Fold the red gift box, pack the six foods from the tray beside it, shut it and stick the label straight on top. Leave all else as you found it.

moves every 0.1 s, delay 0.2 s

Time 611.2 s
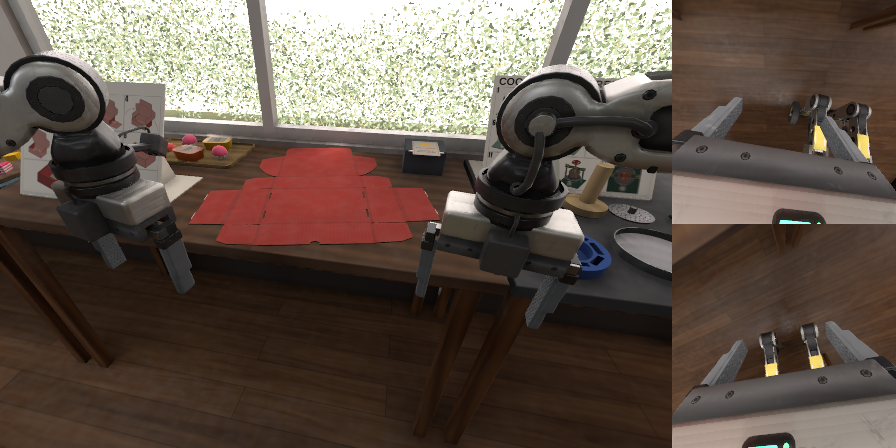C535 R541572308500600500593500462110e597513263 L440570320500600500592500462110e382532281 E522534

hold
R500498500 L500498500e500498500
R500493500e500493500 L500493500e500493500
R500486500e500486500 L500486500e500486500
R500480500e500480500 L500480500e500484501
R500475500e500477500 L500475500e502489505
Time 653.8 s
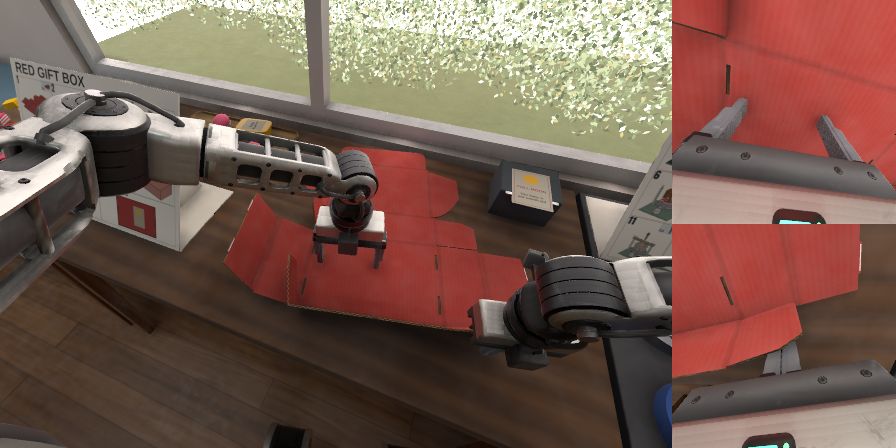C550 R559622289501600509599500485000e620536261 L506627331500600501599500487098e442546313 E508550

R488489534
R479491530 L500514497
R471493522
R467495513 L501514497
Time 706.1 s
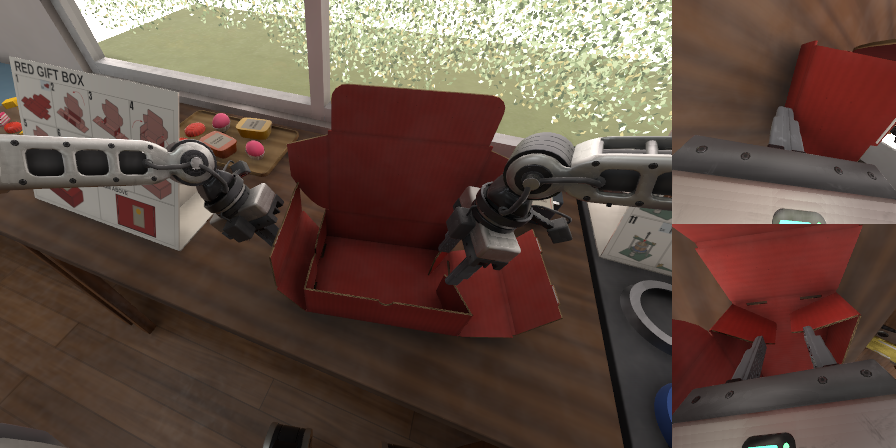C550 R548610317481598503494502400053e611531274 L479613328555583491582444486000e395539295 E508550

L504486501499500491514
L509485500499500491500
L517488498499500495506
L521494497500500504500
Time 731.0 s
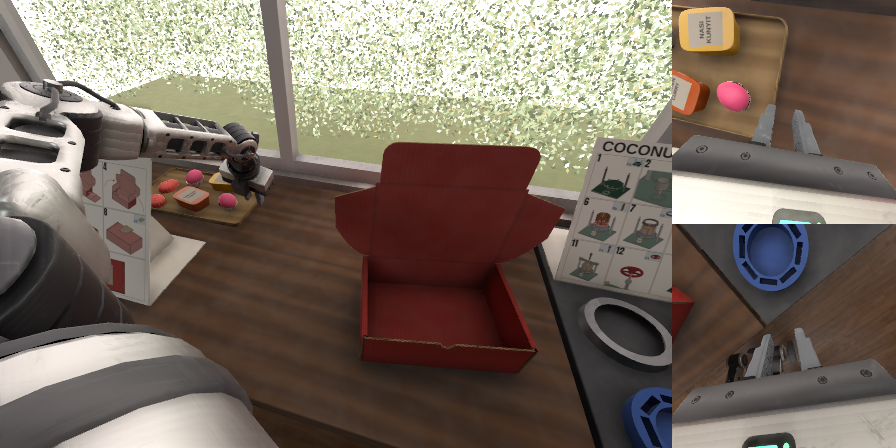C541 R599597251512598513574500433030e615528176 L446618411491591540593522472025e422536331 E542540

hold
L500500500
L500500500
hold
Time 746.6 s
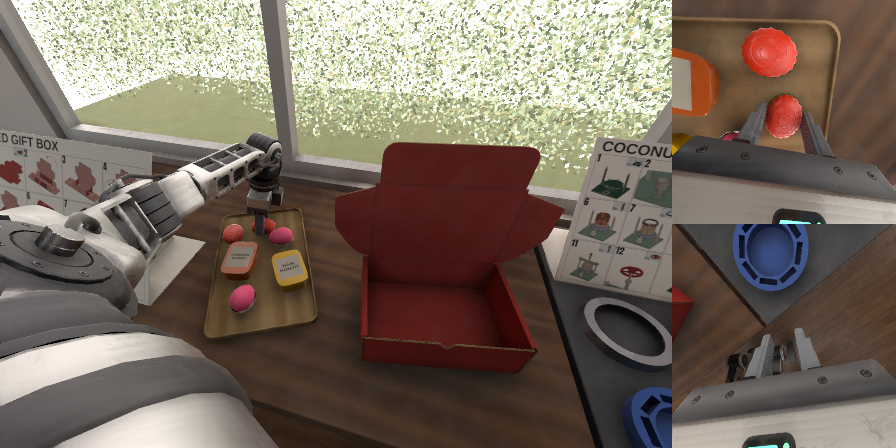C541 R599597251512598513574500433030e615528176 L453629395483599501505500600047e433566329 E542540

hold
L500483500
L500467499
L502466494500504500500
L506475488499509500500
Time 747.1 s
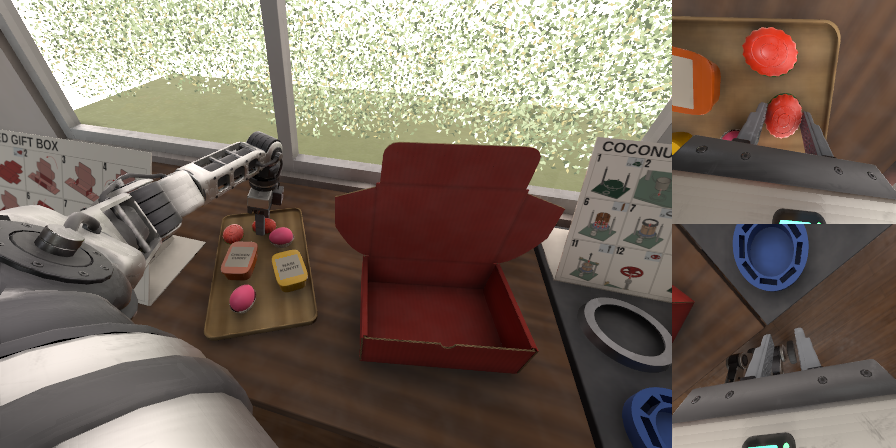C541 R599597250512598513574500433030e615528176 L454626394483599501505500600047e433565329 E542540

L509484482499513500500e484496493
L512490477500516500500
L513494474500518500500
L514495474499518500500
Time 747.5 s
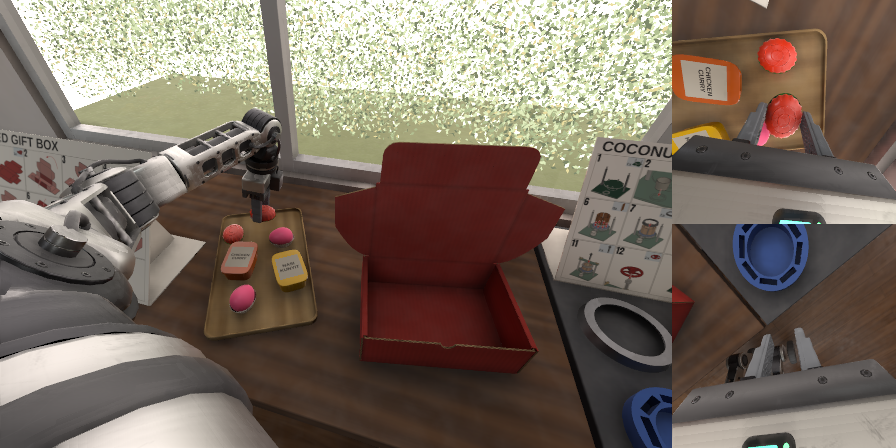C541 R599597250512598513574500433030e615528176 L456614390483599503517500599047e426561327 E542540

L514496474499518500500
L513497474500518500500
L513497475500518500500
L513496475499518500500
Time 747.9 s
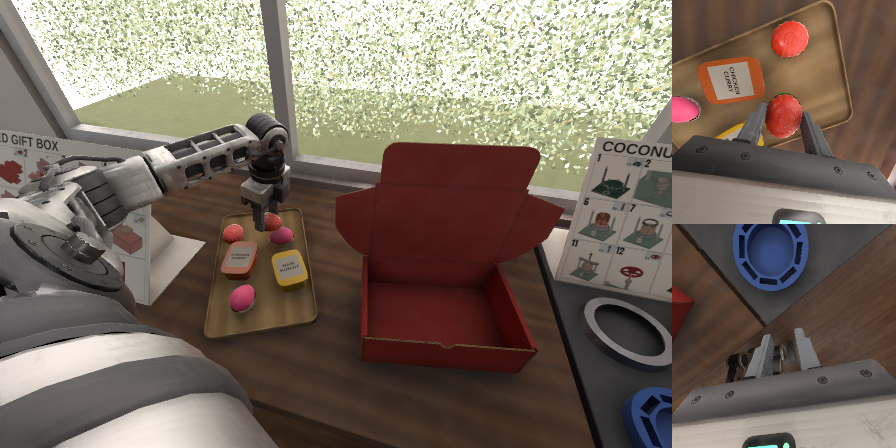C541 R599597251512598513574500433030e615529176 L462612379484598508543500590047e418558324 E542540

L513496474499517500500
L514496474499517500500
L514496474500518500500
L513496475500518499500
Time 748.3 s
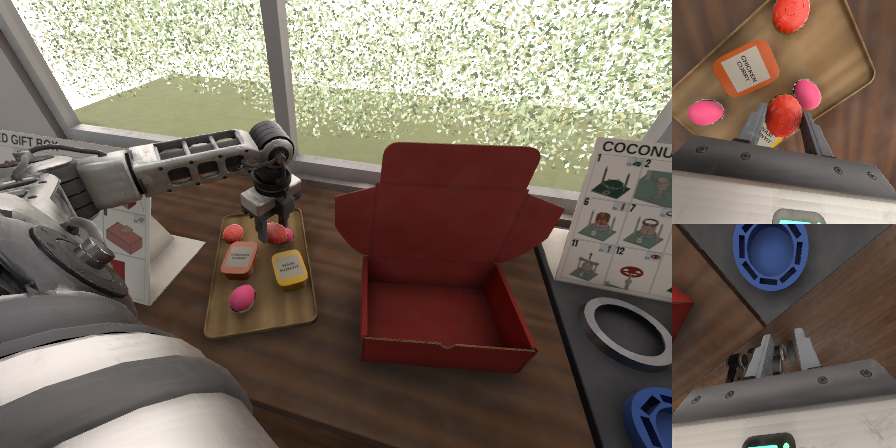C541 R599597251512598513574500433030e615528176 L467611367487598512565500576047e414553322 E542540

L513496475499518500500
L514496474499518500500
L516496472500518500500
L518496472500518500500
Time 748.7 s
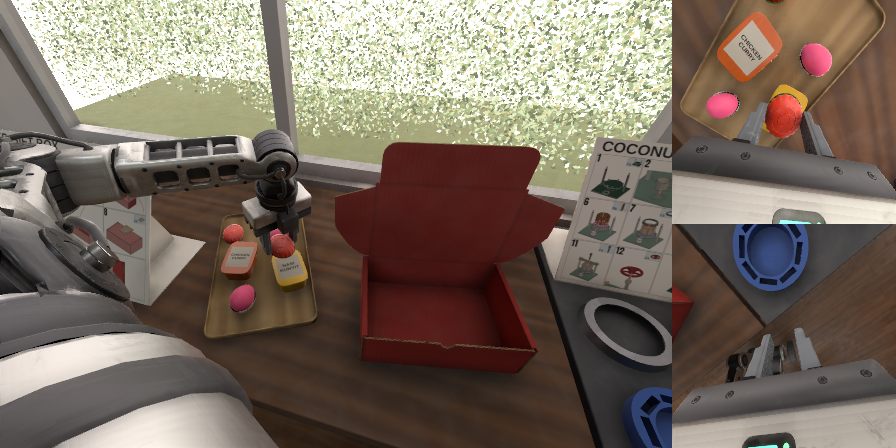C541 R599597251512598513574500433030e615528176 L473609356490598515583500555047e412549322 E542540

L521496474500518500500
L524497477499517500500
L527498481500515500500
L530499484500513500500
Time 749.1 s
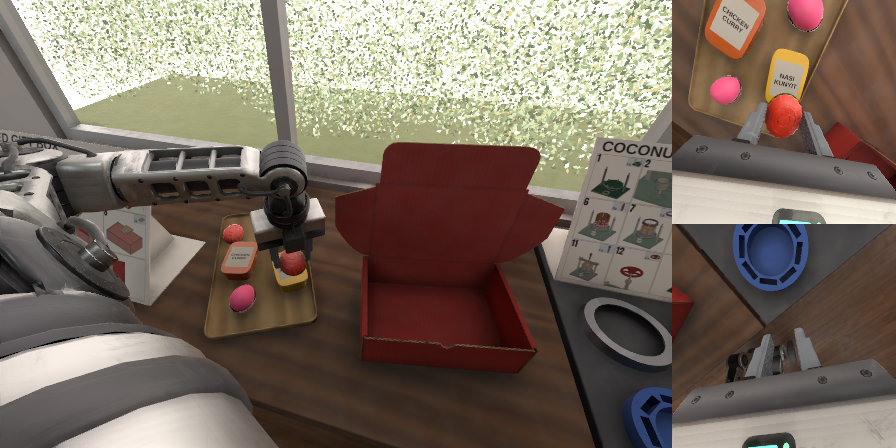C541 R599597251512598513574500433030e615528176 L481607344494598517595500530047e413551322 E542540

L534499489500510500500
L538499492500507500500
L545499494500506499500e545517514
L551500494500506499500e549503519
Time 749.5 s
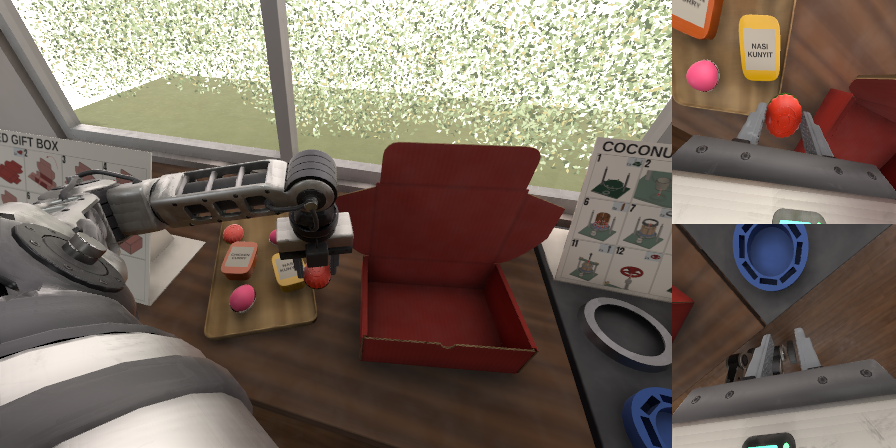C541 R599597251512598513574500433030e615528176 L494606337498598517599500511047e424564325 E542540

L554500495500506500500e551496519
L554500495500505500500e551492516
L553499495500505499500e550491511
L552499495500506499500e548491507
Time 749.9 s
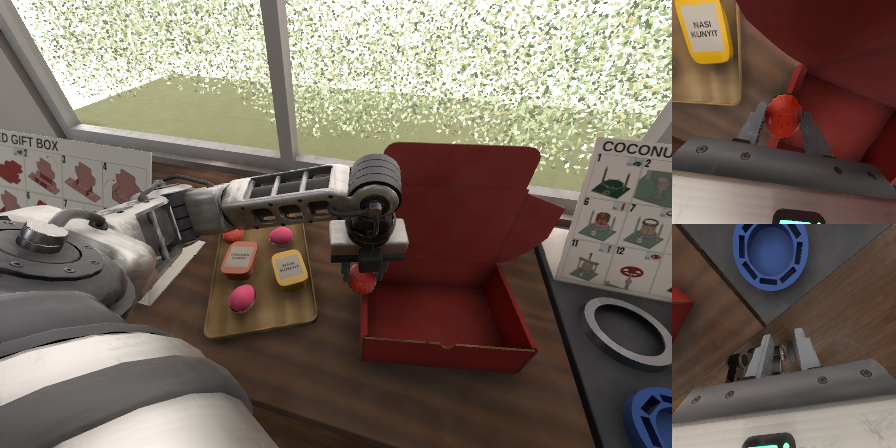C541 R599597250512598513574500433030e615528176 L515606335499598517600500502047e445568332 E542540

L547500496500506499500e544491503
L540500497500505499500e537494499
L529500497
L518500498500502499500
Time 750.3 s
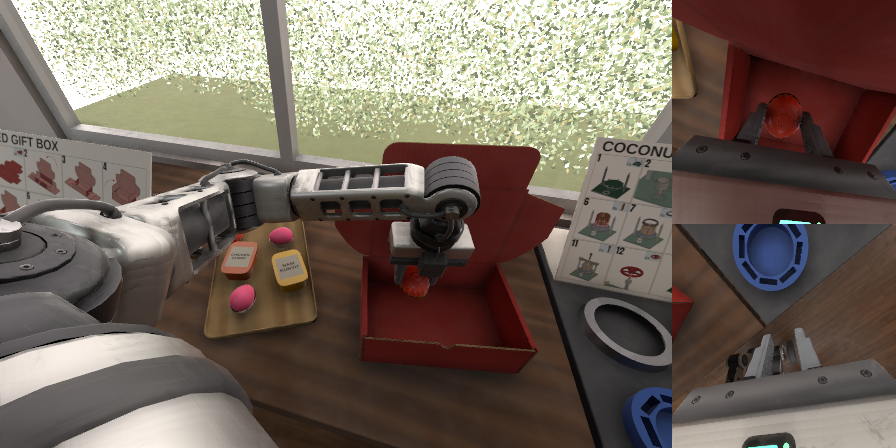C541 R599597250512598513574500433030e615528176 L537606333501598518600500494047e466564335 E542540

L509500499
hold
hold
hold
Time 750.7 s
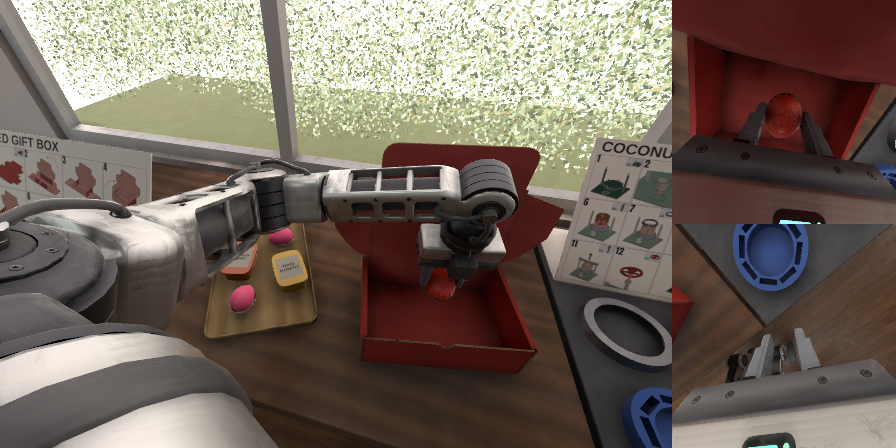C541 R599597251512598513574500433030e615529176 L546607332502598517600500490047e474564334 E542540

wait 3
L500514506
L501528512
L501533514
L501531511500500500500
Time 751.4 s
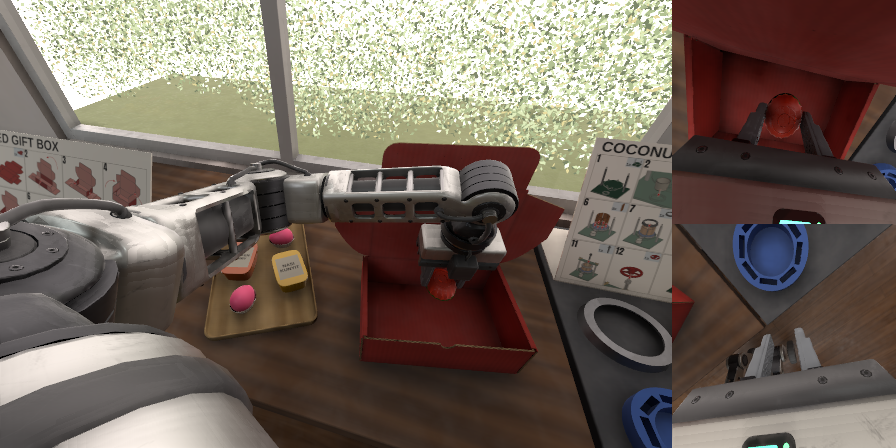C541 R599597251512598513574500433030e615529176 L546609333502598517600500490047e474564334 E542540

L500529507
L500527503
L500521501
L500514500
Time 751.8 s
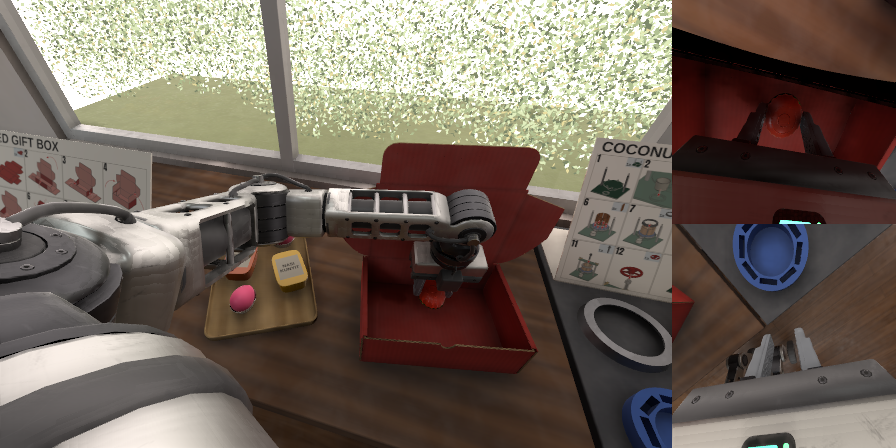C541 R599597251512598513574500433030e615529176 L546622337502599517600500491047e473568332 E542540

L500506500
L500502500500500500514
L500500500500500500507
hold
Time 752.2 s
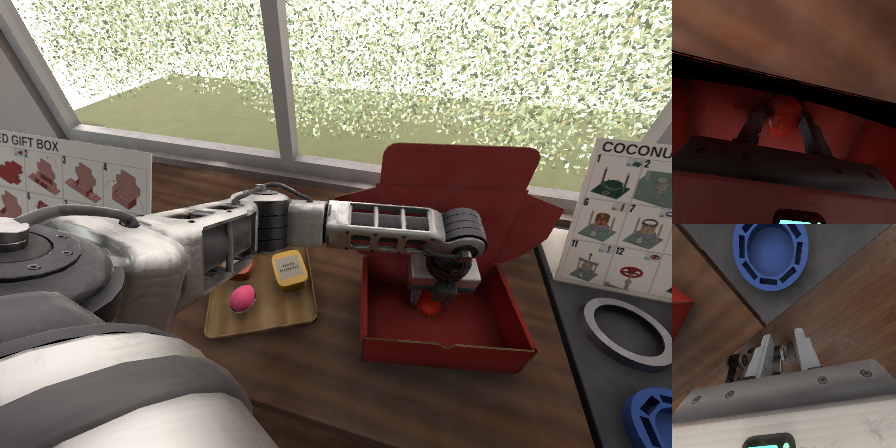C541 R599597251512598513574500433030e615529176 L547629338502598517600500490047e473570331 E542540

hold
hold
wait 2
L500484500
L500468498
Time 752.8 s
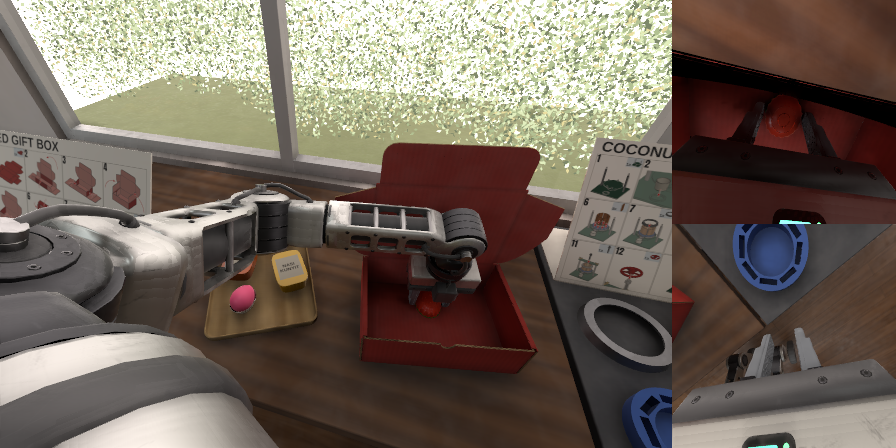C541 R599597251512598513574500433030e615529176 L547629338502598517600500490054e473570331 E542540

L500458492
L497458486
L485463486499495500500e492493505
L472471491499490500500e480495506
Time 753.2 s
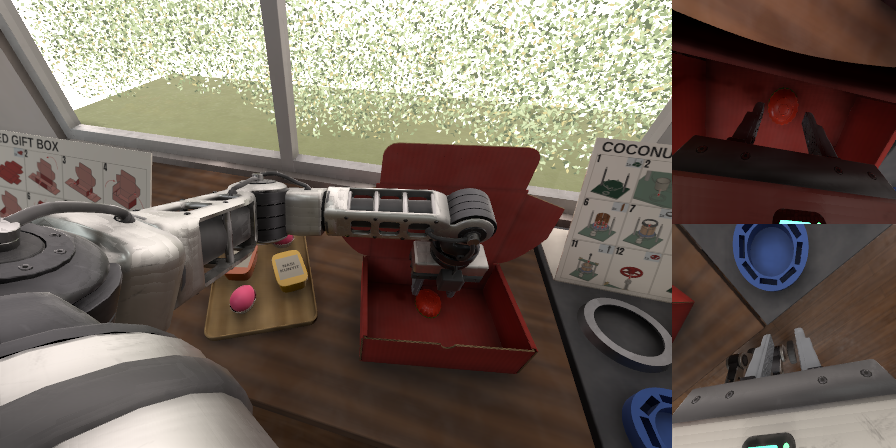C541 R599597251512598513574500433030e615529176 L546618336502598517600500490054e473566333 E542540

L461480496498486500500e468487509
L454484500498483500505e459485508
L450486501498482500500
L449487501497482500504
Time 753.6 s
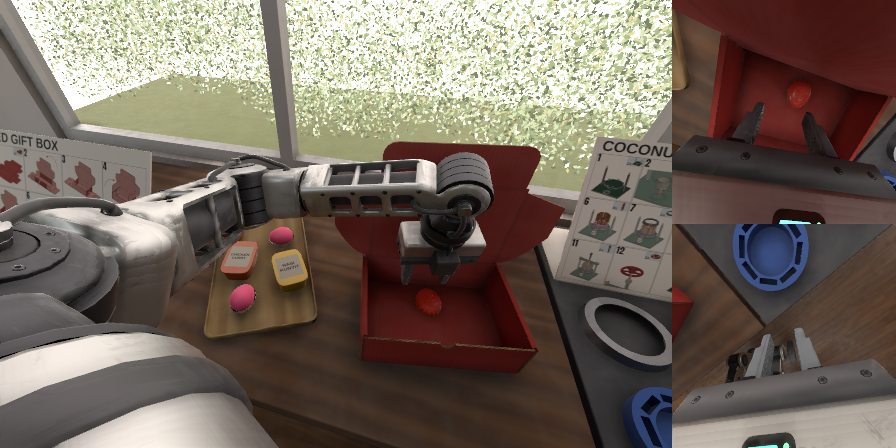C541 R599597251511598513574500433030e615528176 L536604332501599516600499503054e465562336 E542540

L450487502498482500500
L450486502498482500504
L450487502498481500500
L451489504498481500503
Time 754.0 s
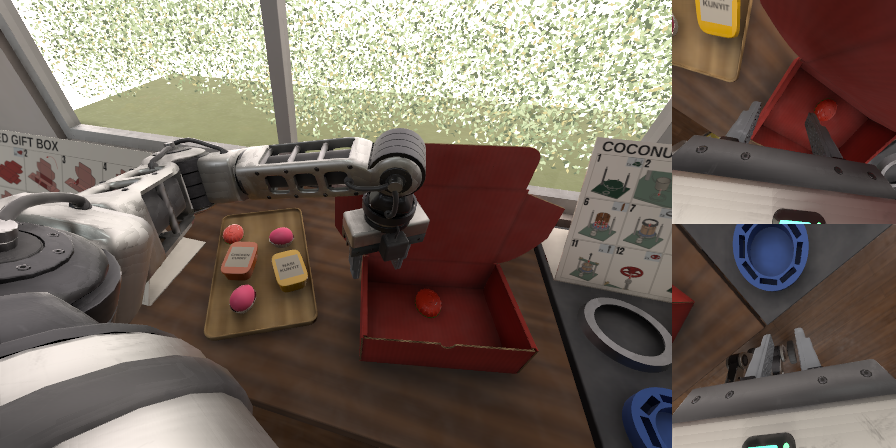C541 R599597251511598513574500433030e615529176 L514598333498599514596498529063e445557336 E542540

L453493508499482501500
L455496512499482501504
L458499517499482501500
L460502521499482501504
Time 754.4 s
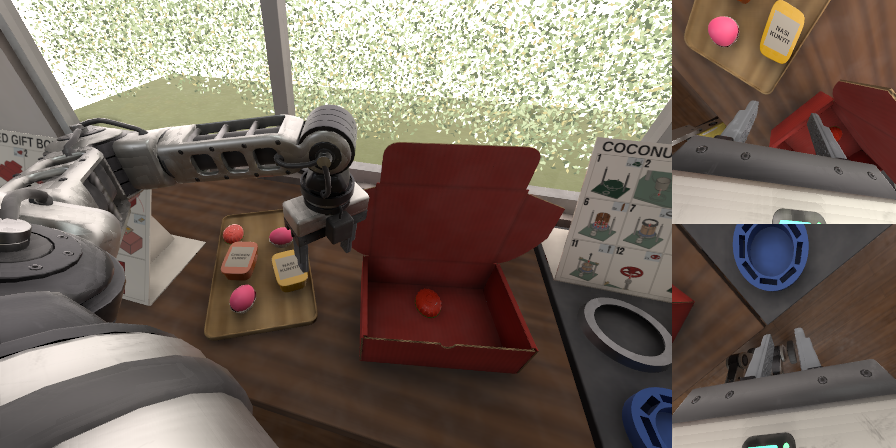C541 R599597251511598513574500433030e615529176 L493593335494599511584499554070e425548331 E542540

L463507525500482500500
L465511529500482500503
L467515532500482501500
L468517535500483502500
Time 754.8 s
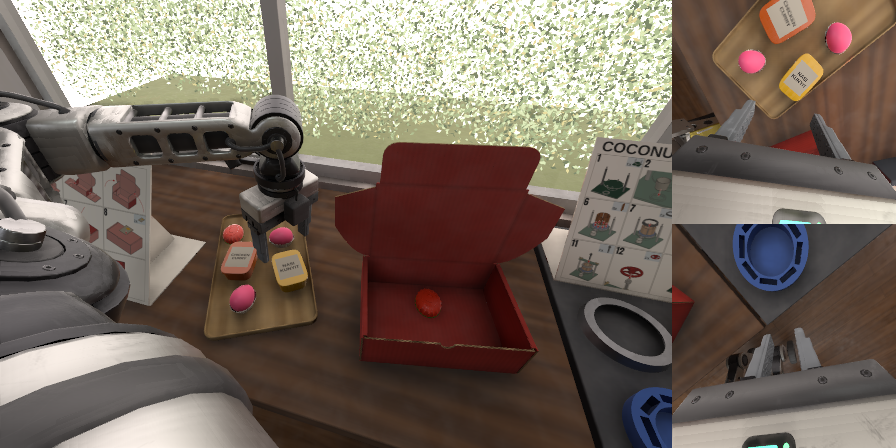C541 R599597251511598513574500433030e615529176 L476594344492599508566500575078e410538322 E542540

L468517536500483502500
L469517536500482501500
L469518536501482501500
L469518536501482502500
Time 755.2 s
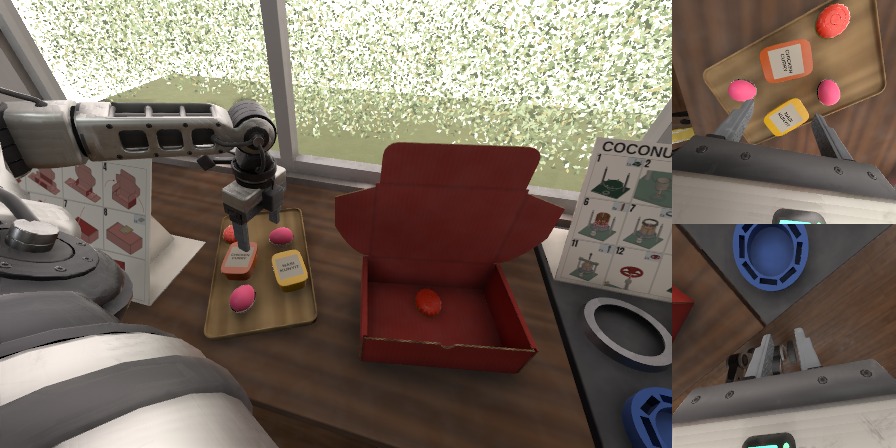C541 R599597251512598513574500433030e615529176 L462601358488599504544502590081e407535319 E542540

L469518537501482502500
L470518536502483502500
L473516532502485502500
L478513527501487502500
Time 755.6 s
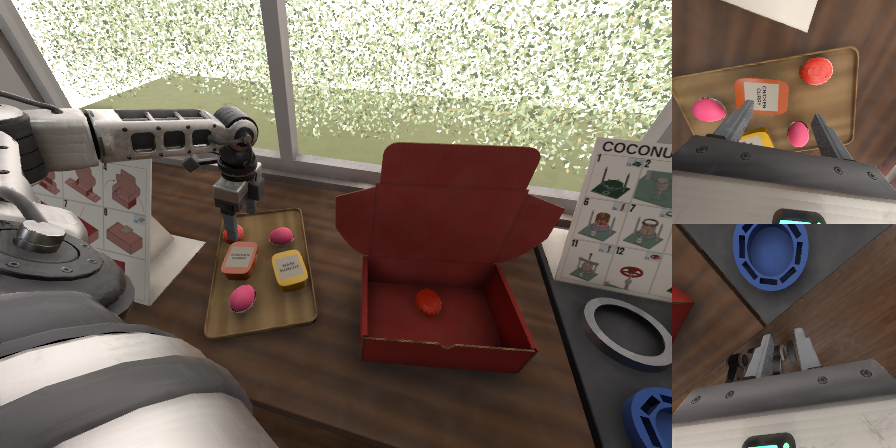C541 R599597251512598513574500433030e615529176 L448609374485599501518502598081e409538321 E542540

L485509520501491501500
L491506513501494501500
L496503507
L499501502
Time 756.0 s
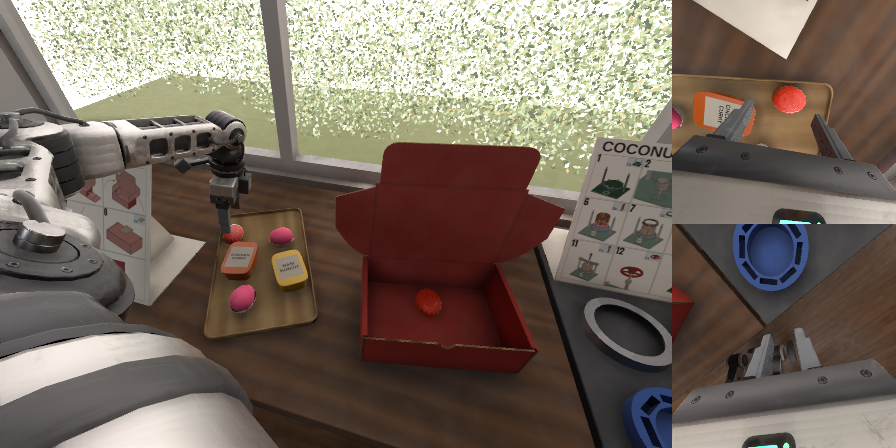C541 R599597250512598513574500433030e615528176 L438615386483599499498501600081e414544325 E542540

hold
hold
hold
hold
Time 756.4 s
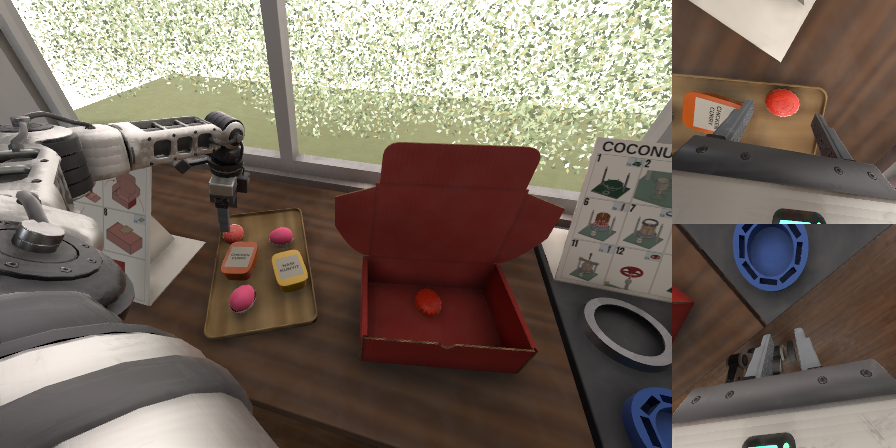C541 R599597251512598513574500433030e615529176 L437615388482598499496500600081e415545325 E542540

hold
L498510500500499500500
L497519499
L497522499
L498520500
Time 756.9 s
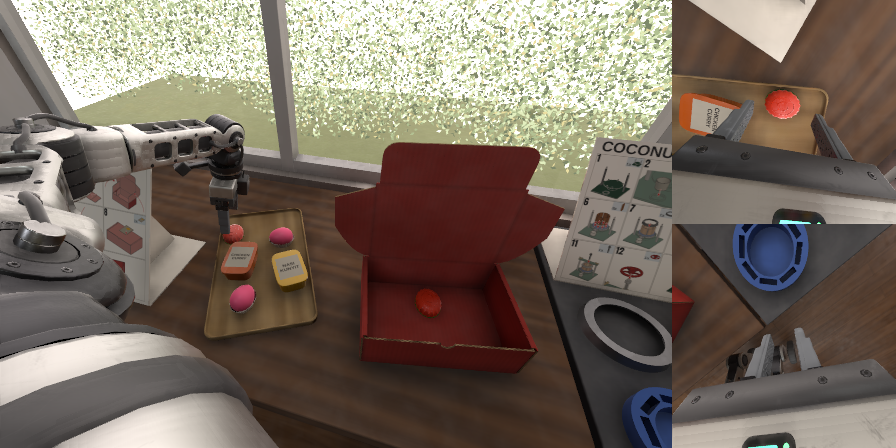C541 R599597251512598513574500433030e615529176 L436618388482598499495500600081e415545326 E542540

L499519500
L499517500
L499510500
hold
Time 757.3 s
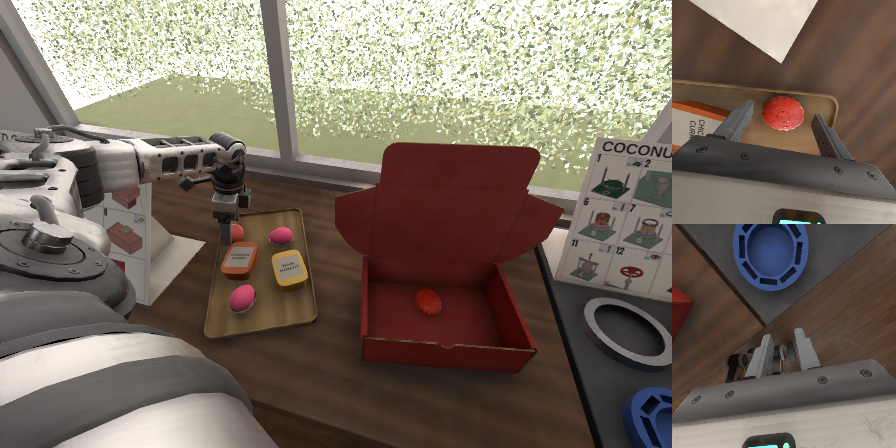C541 R599597251512598513574500433030e615529176 L436627387482598499495500600081e417548326 E542540

hold
L500500500500500500475
hold
hold
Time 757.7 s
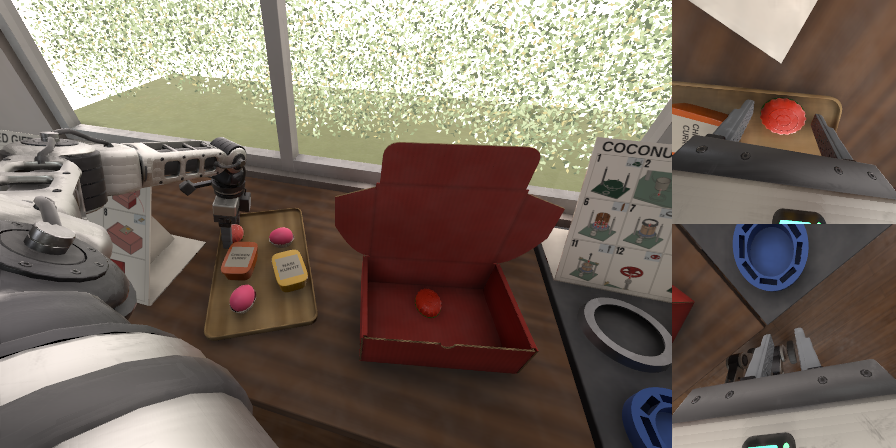C541 R599597251512598513574500433030e615529176 L435629387482598499495500600081e418549326 E542540

hold
hold
L500500500500500500495
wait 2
L501482499
L502466498
L505465495500504500500
